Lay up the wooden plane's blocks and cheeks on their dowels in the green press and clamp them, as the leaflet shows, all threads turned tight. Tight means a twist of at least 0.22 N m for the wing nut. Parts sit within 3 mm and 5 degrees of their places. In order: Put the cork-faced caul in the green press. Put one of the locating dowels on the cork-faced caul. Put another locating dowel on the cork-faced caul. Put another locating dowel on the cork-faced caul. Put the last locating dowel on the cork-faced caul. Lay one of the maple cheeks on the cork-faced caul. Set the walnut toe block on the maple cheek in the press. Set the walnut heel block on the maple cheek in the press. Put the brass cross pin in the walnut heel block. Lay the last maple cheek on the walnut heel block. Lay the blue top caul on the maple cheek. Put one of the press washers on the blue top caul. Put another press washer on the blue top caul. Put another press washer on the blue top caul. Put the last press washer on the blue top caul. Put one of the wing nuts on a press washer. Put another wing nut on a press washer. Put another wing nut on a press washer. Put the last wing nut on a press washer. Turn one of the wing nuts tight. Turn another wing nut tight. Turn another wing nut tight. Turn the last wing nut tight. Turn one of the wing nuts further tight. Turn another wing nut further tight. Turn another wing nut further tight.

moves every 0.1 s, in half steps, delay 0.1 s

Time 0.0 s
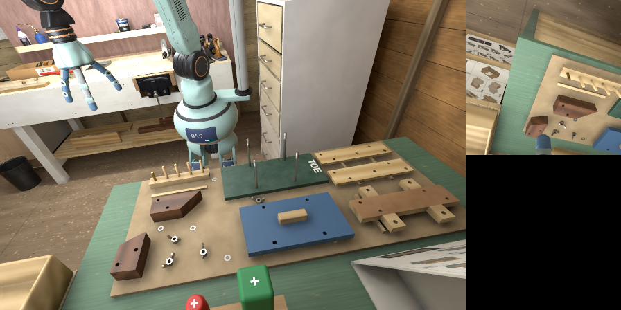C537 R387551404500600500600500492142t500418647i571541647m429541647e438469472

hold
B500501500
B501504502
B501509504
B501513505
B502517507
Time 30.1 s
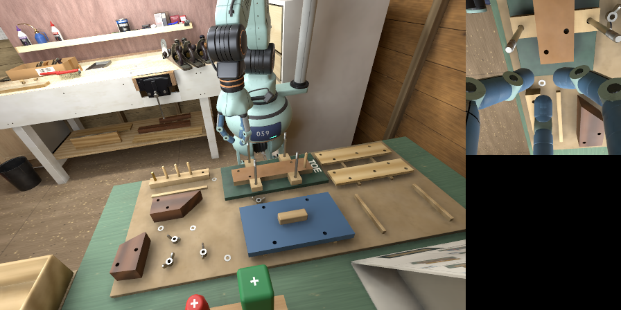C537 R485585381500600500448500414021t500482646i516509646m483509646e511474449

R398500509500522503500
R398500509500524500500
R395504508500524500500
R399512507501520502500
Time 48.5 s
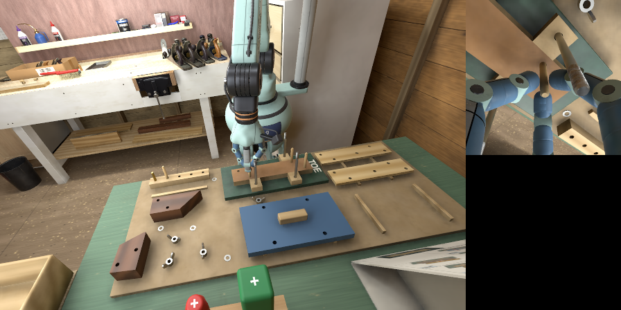C537 R497604373497600497408496462017t500483646i515509647m486508646e513481435

Rt500498501
Rm499501500
hold
hold
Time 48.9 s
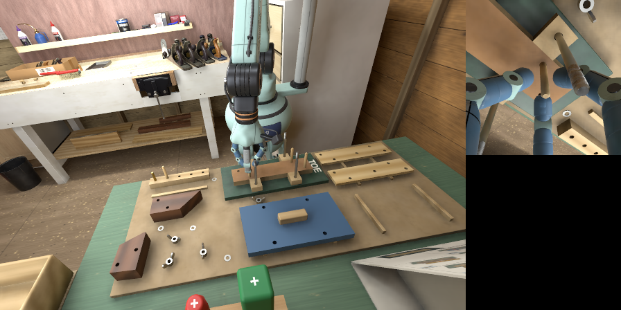C537 R497604373497600497408496462021t500481647i517509646m484509646e512481435

hold
R500476500
R496452501
R471450505
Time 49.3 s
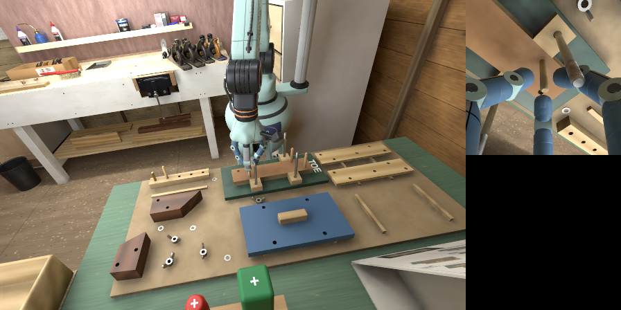C537 R496599373497600497408496462022t500481647i517509646m483509646e513479438

R441460508
R413480512502500499500
R397498514
R393508515502500499500
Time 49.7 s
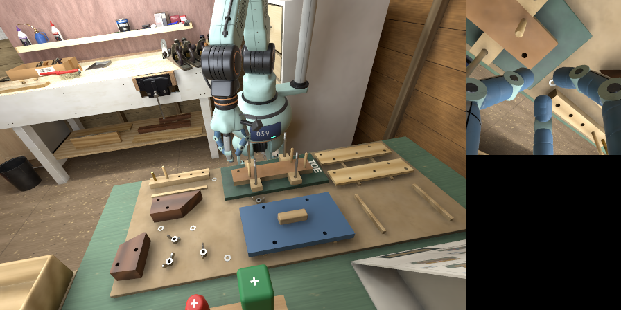C537 R479594375498600497408497462022t500481647i517509646m483509646e507479440

R391508516
R390508515503500500500
R390508515
R388508516
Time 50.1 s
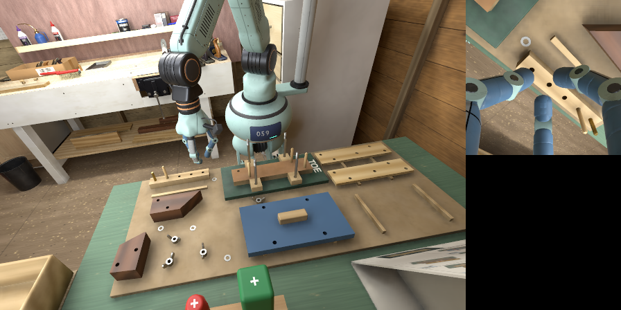C537 R455595378499600499408499462022t500481647i517509646m483509646e496483437

R391508516500500500500
R398510516
R409512513501500502500
R436520509501500502500
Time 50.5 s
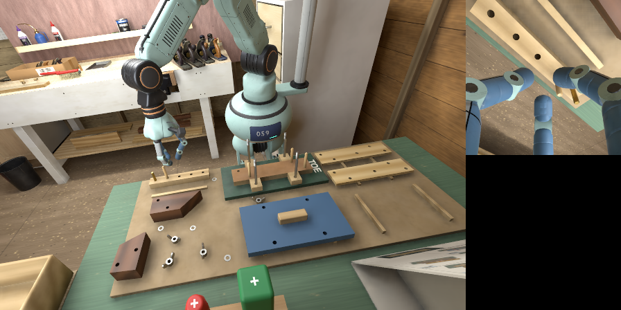C537 R433597382500600499408500462022t500481647i517509646m483509646e484489435

R464526505
R484518502
hold
hold
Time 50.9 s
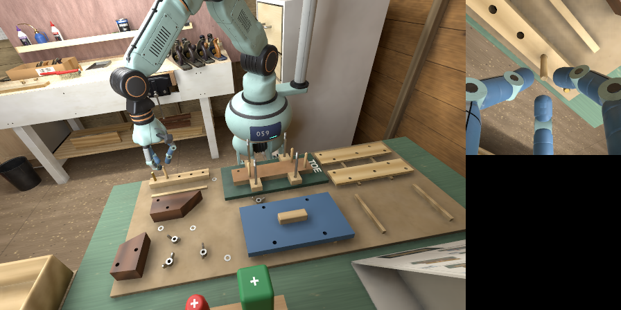C537 R428601382500600500408500461022t500481647i517509646m483509646e481492434

R502500499
R502502499
R502514499
R502524499
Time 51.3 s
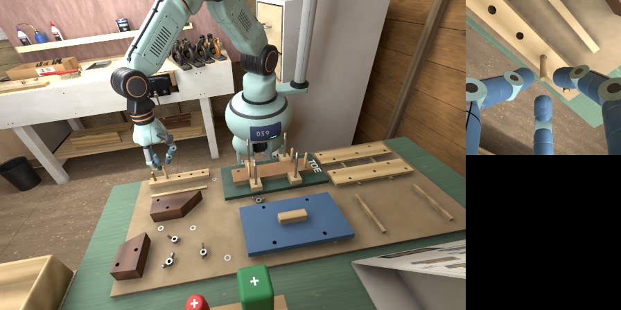C537 R428602382499600499408499462022t500481647i517509646m483509646e480492433

R500530500
R500526500
R500516500
hold
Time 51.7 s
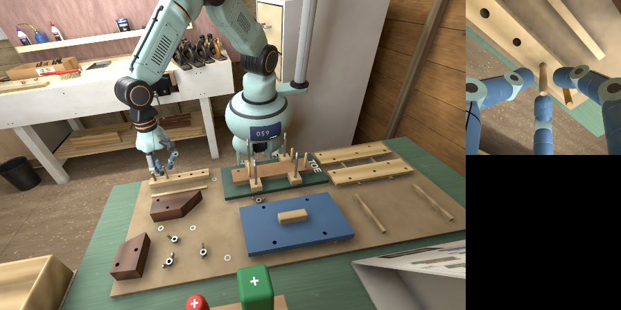C537 R428607382499600500408499462022t500481647i517509646m483509646e479494432

hold
Rt500506500i496498500m504498500
hold
Rt500506500i496498500m504498500
Rt500506500i496498500m504498500
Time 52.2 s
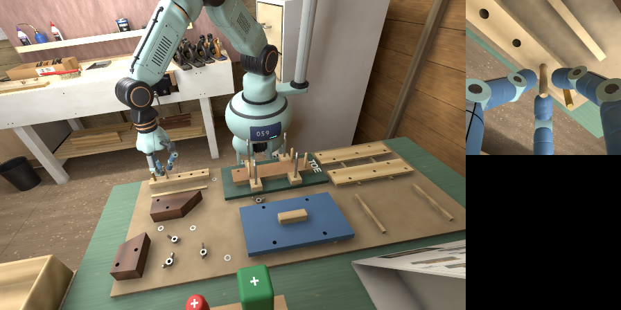C537 R428607382499600499408499462014t500486647i514508647m486508647e479494432

Rt500506500i496498500m504498500
Rt500506500i496498500m504498500
Rt500505500i495497500m504497500
Rt500502499i498499499m502499499
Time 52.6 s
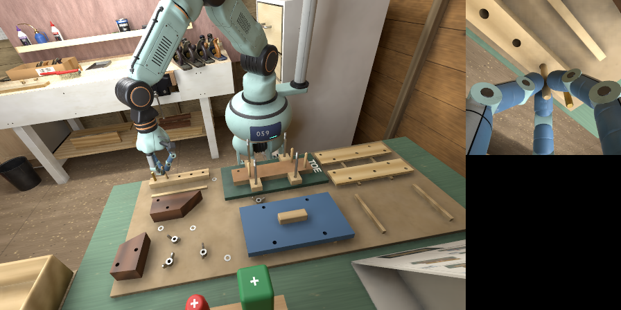C537 R428607382499600499408499462005t500492647i510506647m490506647e479494432

Rt500505497i494496496m506496496
Rt500508495i490494493m510494493
Rt500509495i489494493m511494493
hold
hold
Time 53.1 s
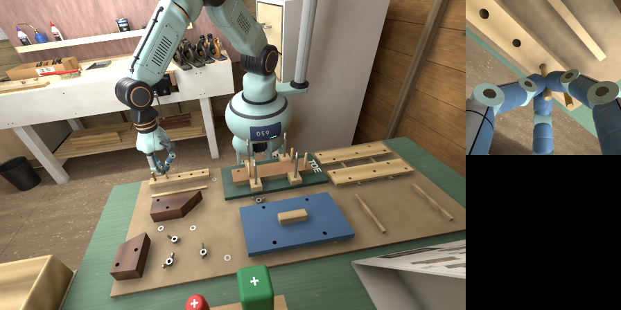C537 R428607382499600499408499462002t500494646i510505646m490505646e479494432

R500482500
R500464500t500507496i489496494m511496495
R503452500
R512452499t500505497i491497495m509496495
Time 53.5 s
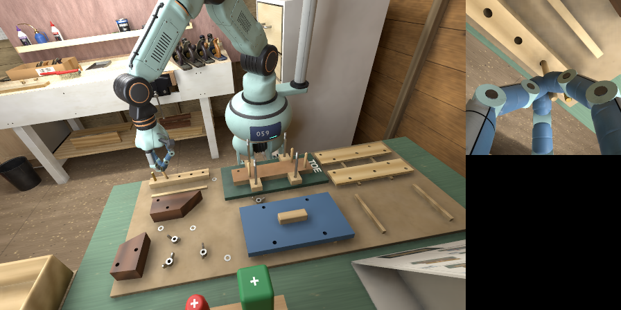C537 R428603382499600499408499462000t500497645i508503645m492503645e481492434

R546466497502500499500i491496495
R583484496t500500501i498500501m502499501
R602492497
R606492496t500500501i497499501m504499501
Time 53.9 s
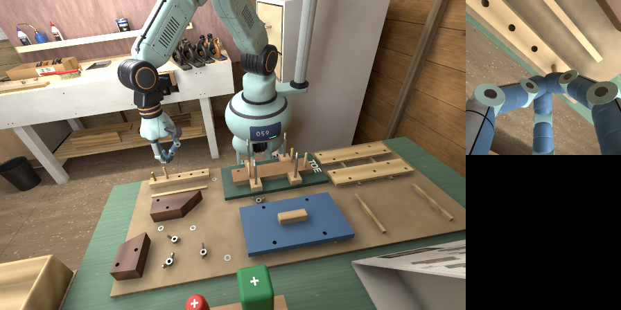C537 R441596381499600500408499462000t500495646i509504646m491504647e490485437

R606492496t500501500i495498500m505498499
R606494496t500503498i495498497m505498497
R586496497t500505498i493497496m507497496
R544498498m507497496
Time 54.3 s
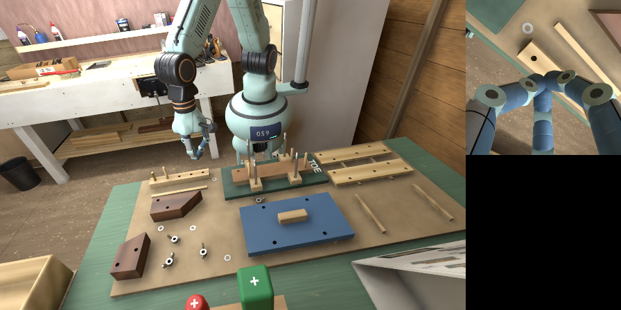C537 R464595381499600500408499461000t500494647i508504647m492504648e501480440

Rt500505498
hold
R500500500500500500500t500504498i495497497
Rt500498499i499500498m501500498
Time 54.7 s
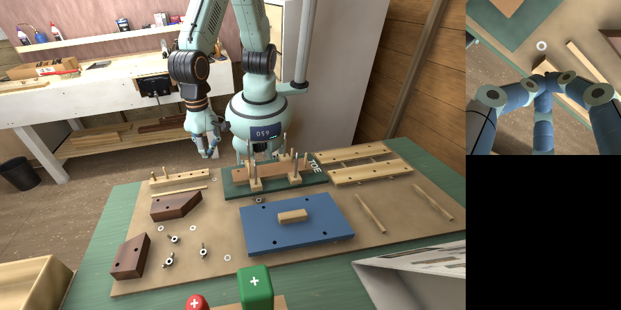C537 R466595381500600500408500462000t500495647i508504647m492504647e502480440

Rt500490499i506504499m494504499
Rt500487500i509506500m491506500
Rt500488500m492505500
hold
